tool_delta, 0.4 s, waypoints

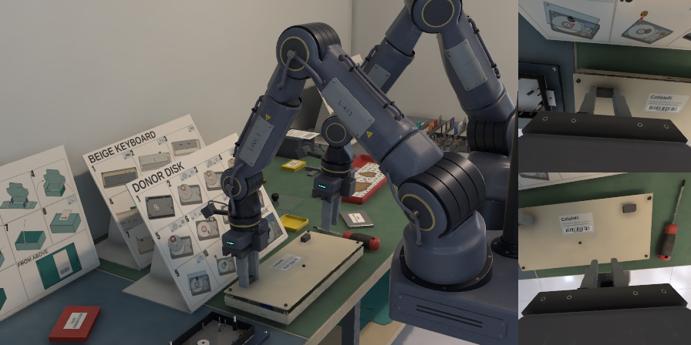R 143 618 1380, -8 99 6, 55 0 84, 23. L -38 699 1276, 3 100 0, 53 -1 85, 27. Base. Camera 754, -1 34 94, 100 2 0

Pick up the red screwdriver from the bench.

R500500500 L501502499499500500473 B500500500
